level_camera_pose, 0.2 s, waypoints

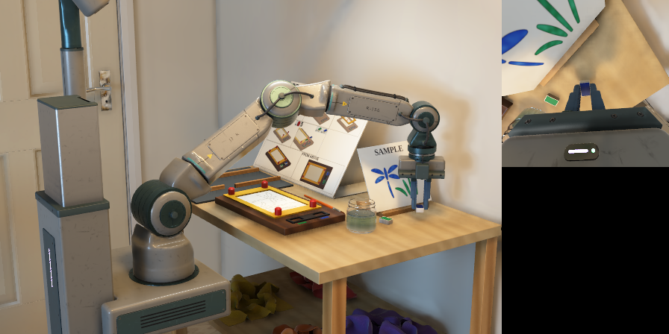R 419 589 1853, 1 100 0, 99 -1 -14, 18. Base. Camera 631, 0 25 97, 100 1 0
R605647713501600500599499486018 B500500500

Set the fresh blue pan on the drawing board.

R597637712501600500599499486000
